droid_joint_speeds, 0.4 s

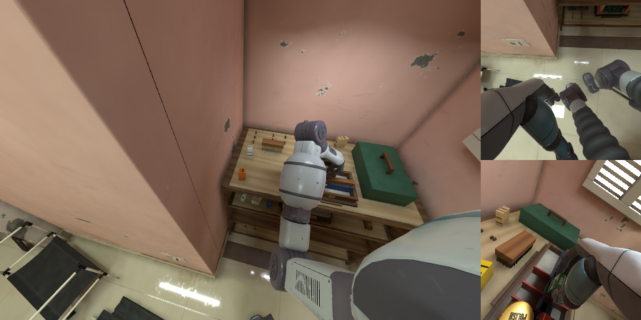R joints 34 -3 30 115 -54 -115 66, 477 -534 876, 3 -2 -100, -54 -84 0, 36, tips 21 30 153, 34 85 155, 9 87 154. L joints -23 15 -15 133 7 -101 24, 74 144 673, -78 -5 -63, -63 -3 78, 119, tips 21 14 152, 30 -130 154, 6 -130 154. Torso joints 509. Base. Camera 169 -28 1477, 62 -24 -75, -36 -93 0

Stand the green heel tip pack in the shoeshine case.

[-0.03, 0.01, -0.02, -0.02, 0.04, 0.00, 0.05, 0.82, 0.001, -0.006, 0.002, 0.000, 0.000, 0.000, 0.000, 0.000, 0.000, 0.00, 0.00, 0.00, 0.00, 0.00, 0.00, 0.00, 0.00, 0.000, 0.000, 0.000, 0.000, 0.000, 0.000, 0.000, 0.000, 0.000, 0.000, 0.000, 0.000, 0.000]
